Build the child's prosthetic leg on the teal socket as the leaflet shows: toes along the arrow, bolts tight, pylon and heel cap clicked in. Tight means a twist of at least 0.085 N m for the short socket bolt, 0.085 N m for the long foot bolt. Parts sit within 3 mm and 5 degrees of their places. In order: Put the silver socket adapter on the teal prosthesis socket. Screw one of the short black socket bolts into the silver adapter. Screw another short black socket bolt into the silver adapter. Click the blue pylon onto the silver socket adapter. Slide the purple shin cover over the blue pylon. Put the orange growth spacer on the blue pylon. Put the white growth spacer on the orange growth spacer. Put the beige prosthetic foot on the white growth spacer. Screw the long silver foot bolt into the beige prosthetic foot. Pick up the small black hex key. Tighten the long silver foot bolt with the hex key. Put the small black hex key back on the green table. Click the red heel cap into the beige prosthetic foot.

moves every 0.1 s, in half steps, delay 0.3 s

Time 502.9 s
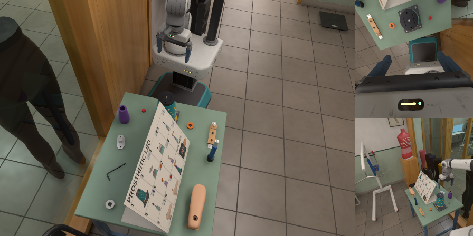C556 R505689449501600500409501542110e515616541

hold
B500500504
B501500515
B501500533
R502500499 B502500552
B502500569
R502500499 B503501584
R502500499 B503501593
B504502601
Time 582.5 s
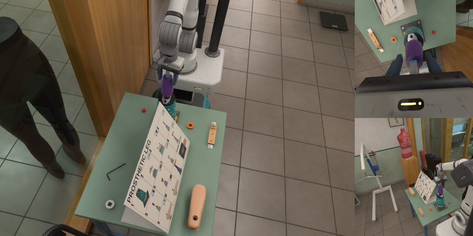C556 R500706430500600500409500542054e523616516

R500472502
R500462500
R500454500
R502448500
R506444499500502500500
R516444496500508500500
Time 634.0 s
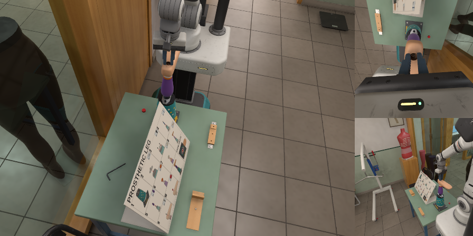C556 R500681431500600500400500503015e522579511

R500474500
R500472500
R500478500
R500486500
hold
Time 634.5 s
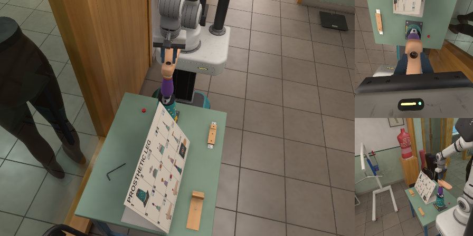C556 R500678431500600500400500503030e522579512

hold
hold
R500496502
R500484502e500482502
R500466500e500464500
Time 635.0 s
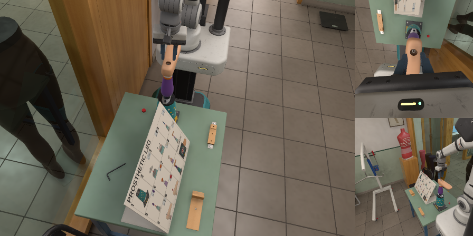C556 R500675430500600500400500503030e522579514

R498452499e500456500
R498448500e501458504
R500452500e501458504
R502456500e500458502
R500462500e500458498
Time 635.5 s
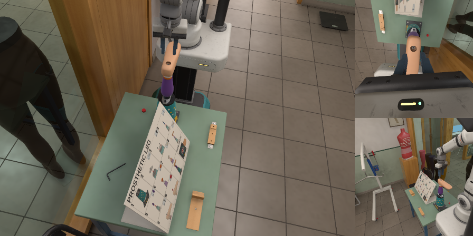C556 R500667431500600500400500503030e522573514

R500474500e499460494
hold
hold
hold
hold
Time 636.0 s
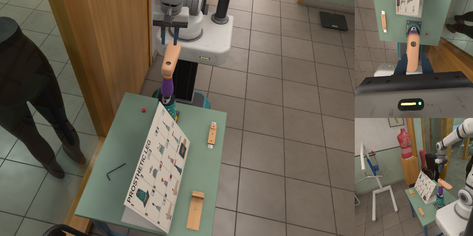C556 R500657431500600500400500503030e522562514

hold
R494510491
R485522481500498500490
R473542465500494500500
R462560454500492500500
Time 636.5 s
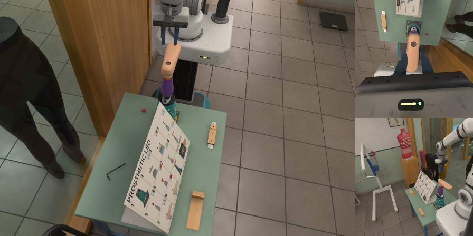C556 R500658430500600500400500503030e522561514

R455574443500488500500
R452582438500486500500
R449584436498486500500
R449584436498486500500
R449584436498484500500
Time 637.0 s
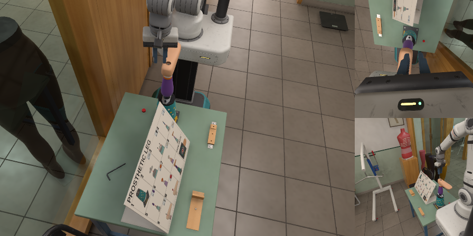C556 R491673419500600501400500496020e517562496

R449586436498484500500
R451586436500486500500
R451584436500486500500
R451584436498484500500
R450586438498484500500
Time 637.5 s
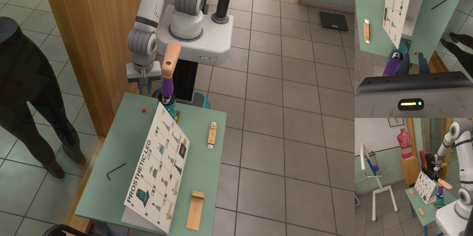C556 R478696403501600500402501482020e505571468

R450586438499486502500
R452586438499486502500
R454586437498484500500
R452588438498484500500
R452588438498486500500
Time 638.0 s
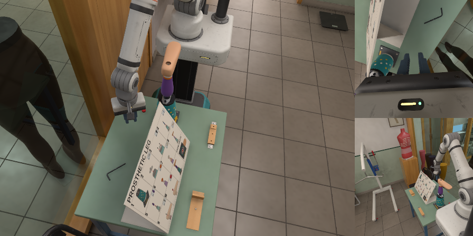C556 R465719386500600501405500469020e493589446

R452588440500486500500
R452588440500484500500
R454590439498484500500
R455592441498486500500
R458590444499488502500
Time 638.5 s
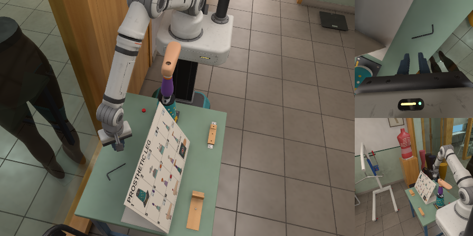C556 R452743370501600501410501456020e482614429

R463584451499488502500
R470574462498492500500
R480552476498496500500
R490530486498498500500
R498512492
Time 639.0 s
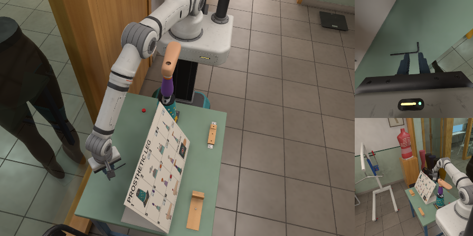C556 R442767356500600501416501445020e476646421

hold
hold
hold
hold
R500502502500500500494
R500508502
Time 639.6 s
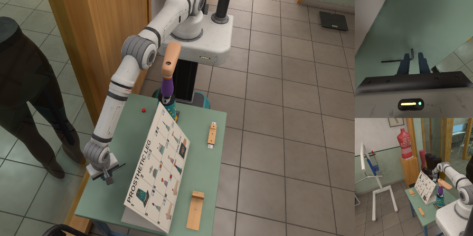C556 R440773354500600500417500444020e475658420

R501516504
R503520503
R503518503
R502512501
hold
hold
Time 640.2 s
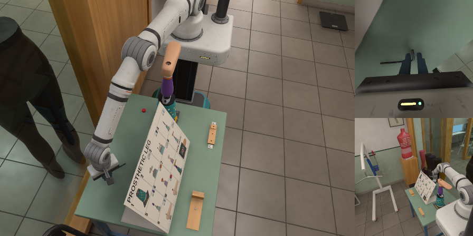C556 R440776354500600500417500444014e475660420

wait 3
R500500500
hold
R500504500
R500504500
R500506500
R500506500
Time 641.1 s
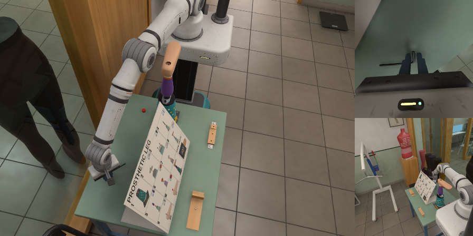C556 R440778354500600500417500444014e475662420

R500506502
R500506502
R500500500
hold
hold
